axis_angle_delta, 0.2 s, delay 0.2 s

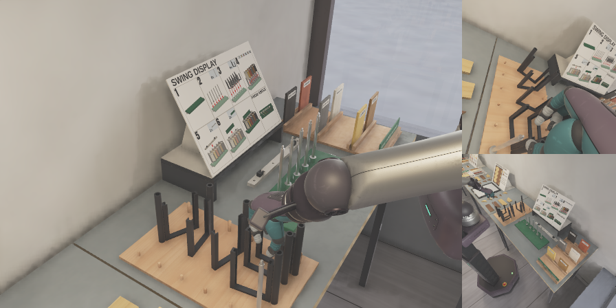R 447 196 222, 3 -3 -100, 69 -72 5, 12, tips 15 27 124, 15 66 125, 7 43 75, -10 40 66, -22 39 60. Base. Camera 393 773 773, 17 -83 -53, -98 -21 1

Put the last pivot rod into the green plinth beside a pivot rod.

position: 0.0 0.1 -0.8; rotation: 0.99 0.11 -0.12 0.3; gripper: 1.3; thumb: 0.0 0.0 0.0; index: 0.0 0.0 0.0; middle: 0.0 0.0 0.0; ring: 0.1 0.0 0.0; little: 0.0 0.0 0.0
base: 0.0 0.0 0.0
